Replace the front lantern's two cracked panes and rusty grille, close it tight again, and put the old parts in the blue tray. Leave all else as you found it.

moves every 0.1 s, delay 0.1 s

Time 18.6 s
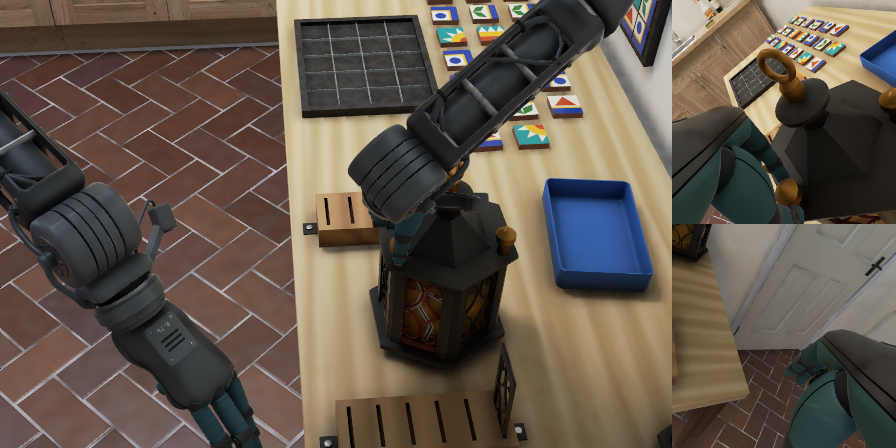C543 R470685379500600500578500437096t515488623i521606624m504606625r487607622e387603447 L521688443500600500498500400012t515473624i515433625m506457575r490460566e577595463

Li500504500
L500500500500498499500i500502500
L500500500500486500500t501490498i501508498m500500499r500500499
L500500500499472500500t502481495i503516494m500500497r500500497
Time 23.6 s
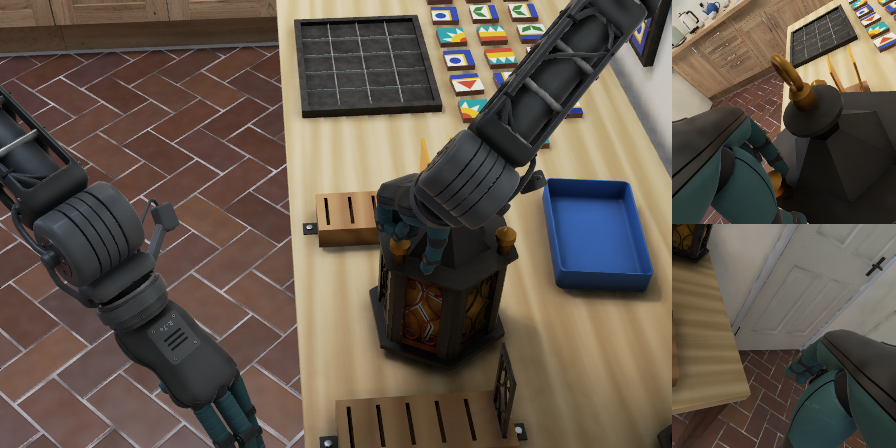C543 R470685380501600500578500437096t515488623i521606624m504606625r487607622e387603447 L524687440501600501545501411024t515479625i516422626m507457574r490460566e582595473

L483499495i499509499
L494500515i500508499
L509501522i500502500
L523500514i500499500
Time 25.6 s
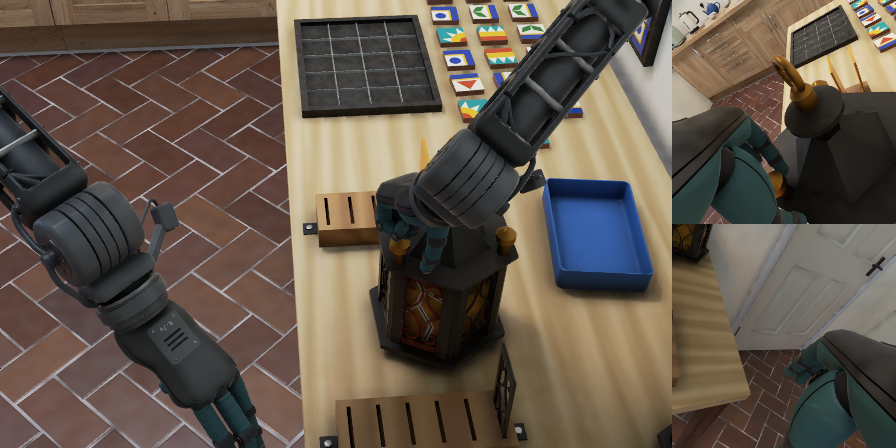C543 R470685380500600500578500437096t515488623i521606624m504606625r487607622e387603447 L524687440500600501545501411024t515479625i516422626m507457574r490460566e583595472

L483499495i499509499
L492500514i500507499
L502501521i500501500
L509500513
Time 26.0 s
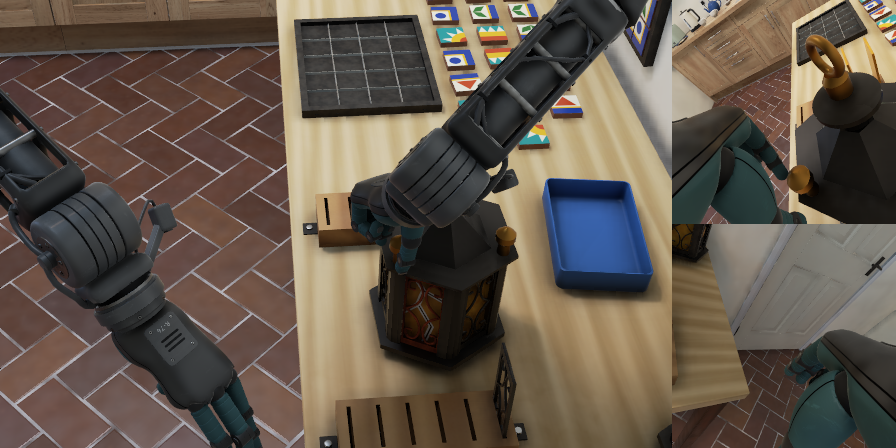C543 R470685379500600500578500437096t515488623i521606624m504606625r487607622e387603447 L518687441500600500545500411021t515479625i515429625m507457574r490460566e580596470

L509500505
Li500499500
hold
hold
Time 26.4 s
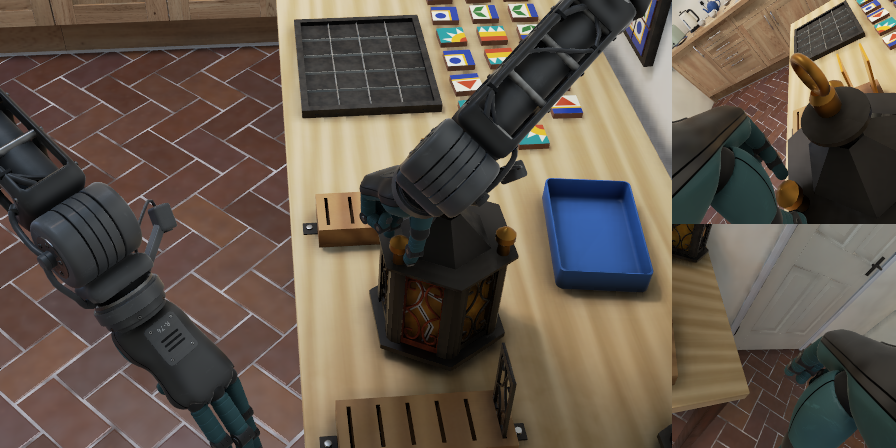C543 R470685379500600500578500437096t515488623i521606624m504606625r487607622e387603447 L521687443500600500545500411021t515479625i515428625m507457574r490460566e582596474

hold
L507500502
L514500502
L517500494e505494498
L512500485
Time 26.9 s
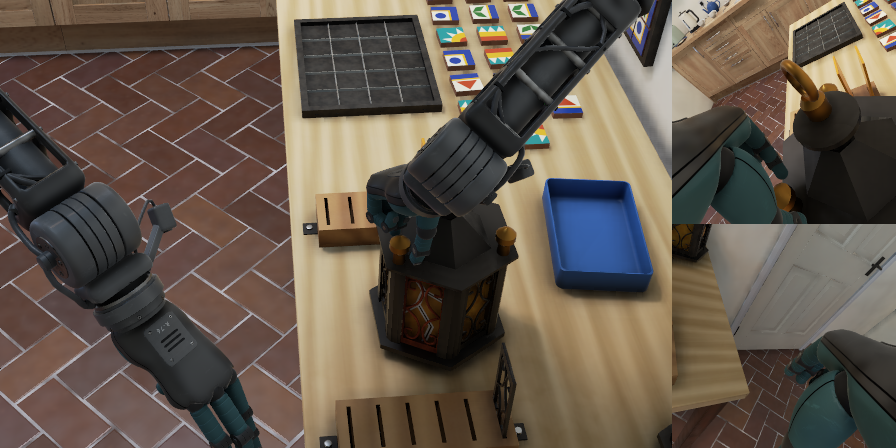C543 R470685379500600500578500437096t515488623i521606624m504606625r487607622e387603447 L524687443500600500545500411021t515479625i515428625m507457574r490460566e584594474

L499500486
L485500493
L478500490
L477500485i498505499
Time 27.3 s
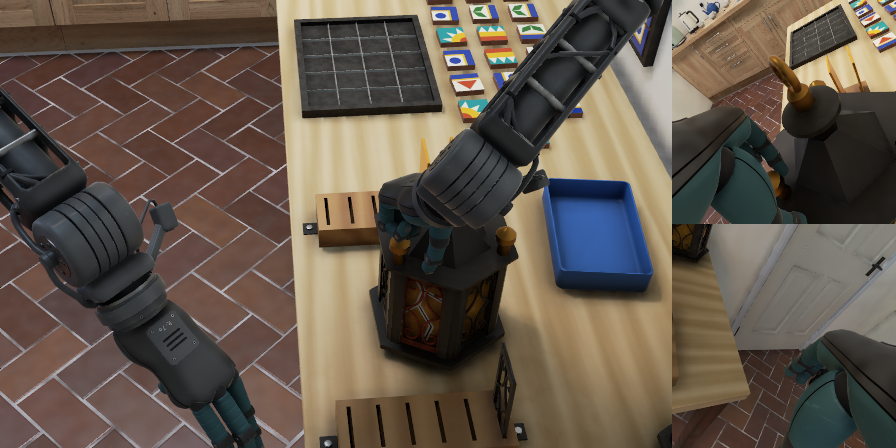C543 R470685380500600500578500437096t515488623i521606624m504606625r487607622e387603447 L524687440500600501545501411024t515479625i516422626m507457574r490460566e581595471

L484499496i499509499
L494499515i500507499
L509501522i500501500
L522500514
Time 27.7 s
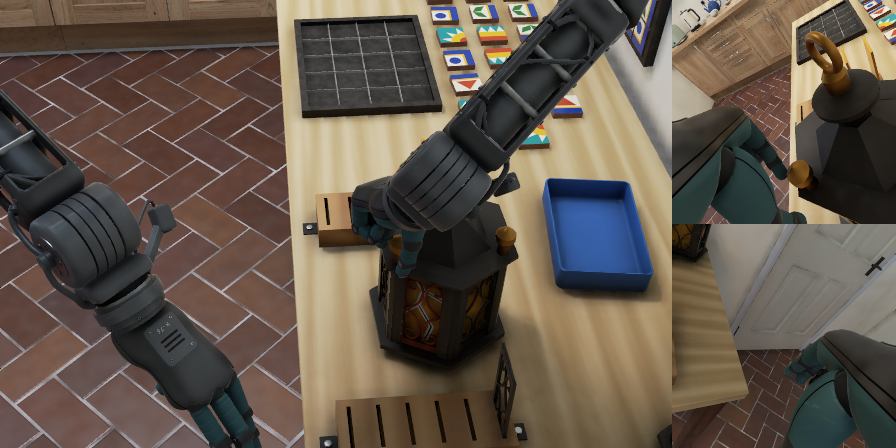C543 R470685379500600500578500437096t515488623i521606624m504606625r487607622e387603447 L518687440500600500545500411021t515479625i515429625m507457574r490460566e580596471

L524500499i500498501
L515500488i500499500
L499500487e496498489
L486500492
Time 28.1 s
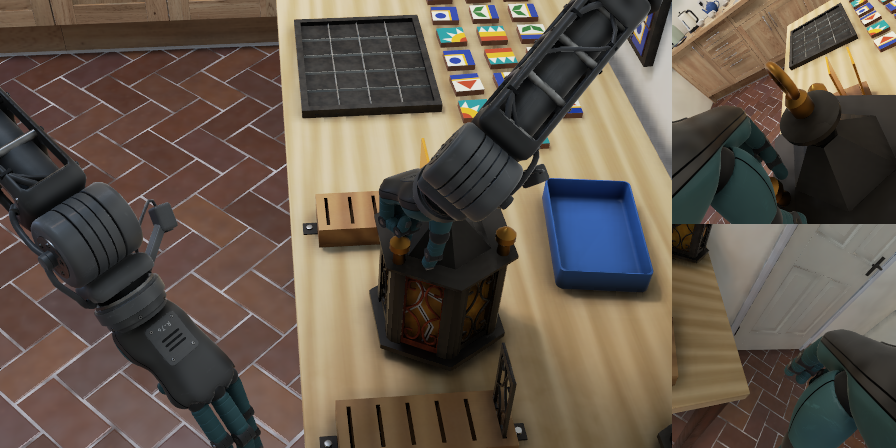C543 R470685379500600500578500437096t515488623i521606624m504606625r487607622e387603447 L527687440500600500545500411022t515479625i515426626m507457574r490460566e584594473

L479499489
L476499485i498504500
L483500496i499509499
L493500515i500508499
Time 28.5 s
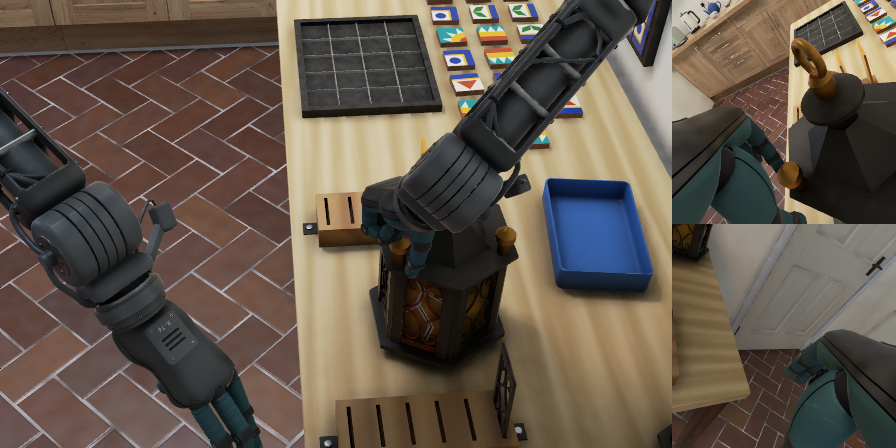C543 R469685379500600500578500437096t515488623i521606624m504606625r487607622e387603447 L519687436500600500545500411022t515479625i514426626m507457574r490460566e579596469

L509500522i500501500
L523500514
L525500499
L515500488
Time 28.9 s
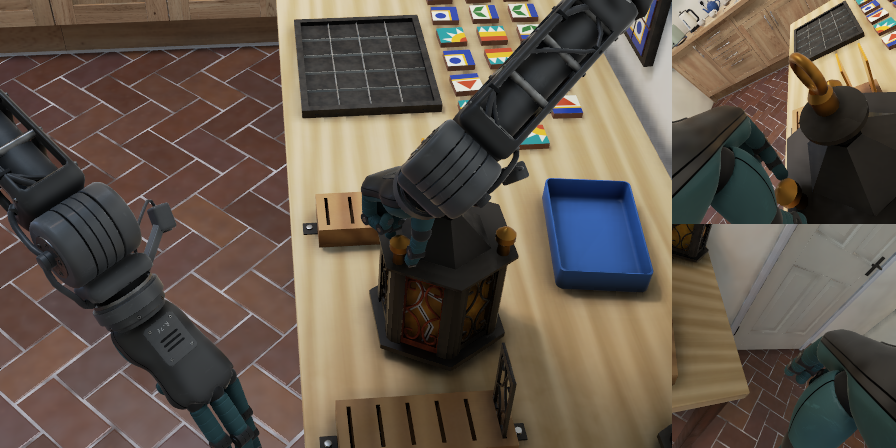C543 R470685379500600500578500437096t515488623i521606624m504606625r487607622e387603447 L524687443500600500545500411021t515479625i515428625m507457574r490460566e584594474

L498500487
L485500492
L479499489
L477499485
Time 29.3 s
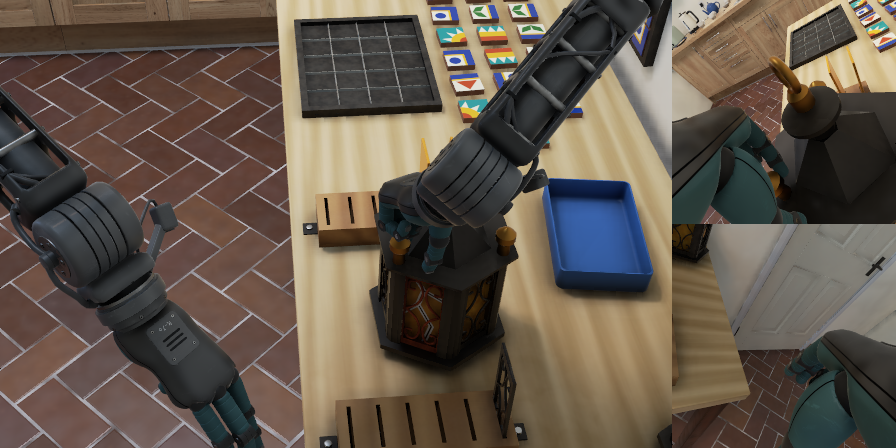C543 R470685380500600500578500437096t515488623i521606624m504606625r487607622e387603447 L524687440500600501545501411024t515479625i516423626m507457574r490460566e581596471

L483500496i499509499e493501492
L493500515i500507499
L509500521i500501500
L523500514
